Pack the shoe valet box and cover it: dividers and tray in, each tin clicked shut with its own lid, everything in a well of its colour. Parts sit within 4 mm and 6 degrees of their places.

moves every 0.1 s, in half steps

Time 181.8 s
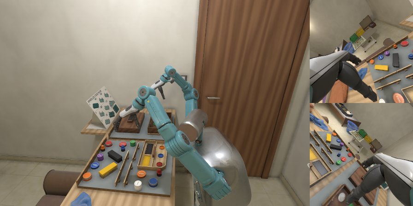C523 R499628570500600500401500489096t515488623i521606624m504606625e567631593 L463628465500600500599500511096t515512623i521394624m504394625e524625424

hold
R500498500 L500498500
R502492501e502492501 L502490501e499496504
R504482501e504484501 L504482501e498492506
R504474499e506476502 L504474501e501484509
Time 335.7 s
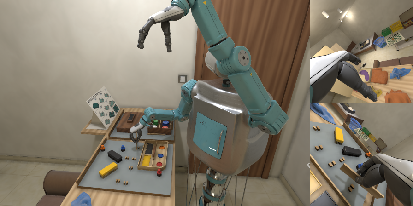C523 R465688526500600500401500487000t515538624i523553626m506553625e547658565 L501520415484598490582519554096t515512623i521394624m504394625e572535426

R511488591501462498500
R516488588498462499500
R522490588498462499500
R525490587501462498500
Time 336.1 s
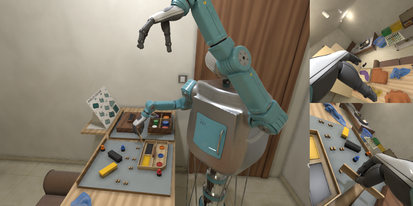C523 R468686545501600500408501460000t515538624i523553626m506553625e555643581 L501520415484598490582519554096t515512623i521394624m504394625e572535426

R528490584501462498500
R531490581500462500500
R535490578500462500500e529474514
R542492576501462498500e525494500
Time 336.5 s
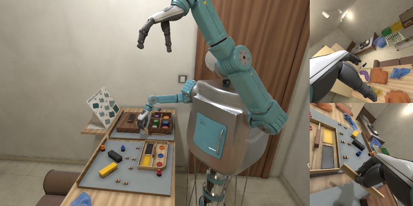C523 R475683562501600500423501436000t515538624i523553626m506553625e561633588 L501520415483598490582519554096t515512623i521394624m504394625e573534426

R546494575501462498500e520506492
R549494572501462498500m500494497e515506493 Le497502497
R550494568503462499500e511498499
R555496568503460499500e507502498
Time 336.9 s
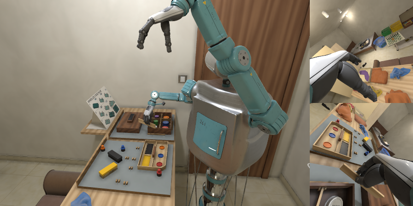C523 R486682577501600501443502418000t515538624i523553626m506553625e565634587 L501520415484598490582519554096t515512623i521394624m504394625e572535426

R559496567501460498500e506498500
R565498563501462498500
R568500561503462499500
R572500561503462499500
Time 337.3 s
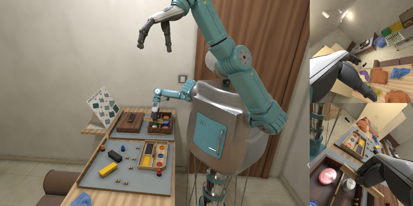C523 R500681591501600502469502405000t515538624i523553626m506553625e568631588 L501520415484598490582519554096t515512623i521394624m504394625e573534426

R573500557501462498500
R566500548501468498500
R553500537503474499500
R529500521503484499500
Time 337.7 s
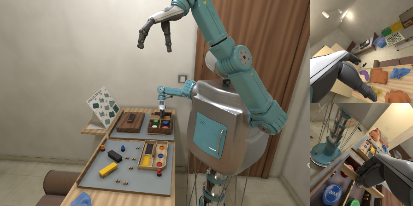C523 R513681601501600503490503401000t515538624i523553626m506553625e571627589 L501520415484598490582519554096t515512623i521394624m504394625e573534426

hold
R500502500
hold
hold
hold
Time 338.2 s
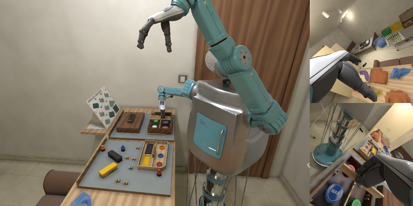C523 R513681601501600503491503400000t515538624i523553626m506553625e571626590 L501520415484598490582519554096t515512623i521394624m504394625e573534426

R501512498503502503500
R499522496507502509500
R498524493514502507500e519520483
R501522492518502502500e515526482 Le497502497
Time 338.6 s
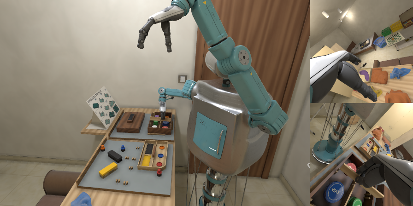C523 R513685600497600509490508401000t515538624i523553626m506553625e574629587 L501520415484598489582520554096t515512623i521394624m504394625e572535425

R502514494513502500500e509520486
R505508498504500499500
R502508501500500494500
R497512501499500491500
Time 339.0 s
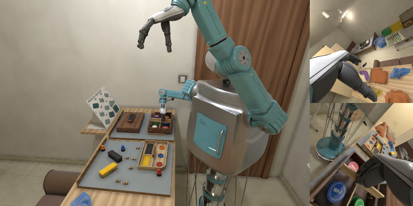C523 R513688600499599514489514402000t515538624i523553626m506553625e574631586 L501520415484598490582520554096t515512623i521394624m504394625e572535425

R496516501499500491500
R498516499500500494500
R499510496
R498504493498500499500
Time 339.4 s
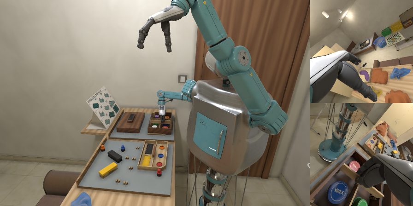C523 R513691599504599514490514402000t515538624i523552626m506553625e572632586 L501520415484598490582519554096t515512623i521394624m504394625e572535425

R498504499489500501500
R500504506480500502500
R500506513478500503500
R502508513478500501500e474494508
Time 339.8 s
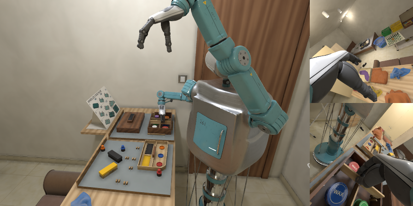C523 R513692600503600502490503401000t515538624i523553626m506553625e568633587 L501520415484598490582519554096t515512623i521394624m504394625e572535425

R501506509487500502500e482492509 Le503498503
hold
hold
R500500500
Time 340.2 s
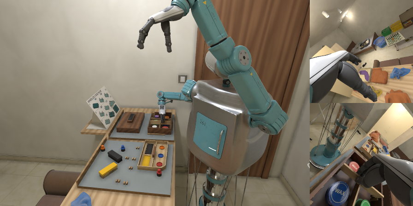C523 R513692601502600496490497401000t515538624i523553626m506553625e566632588 L501520415484598490582519554096t515512623i521394624m504394625e573534426

hold
R497504501
R497508503502498501500
R497510503501498503500
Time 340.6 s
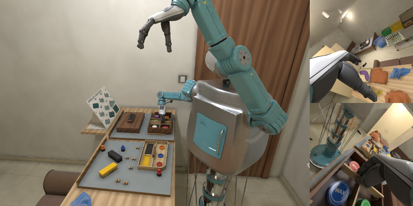C523 R513693601502600497490497401000t515538624i523553626m506553625e566632588 L501520415484598490582519554096t515512623i521394624m504394625e573534426

R499512502
R500512500
R499514502
R499514502
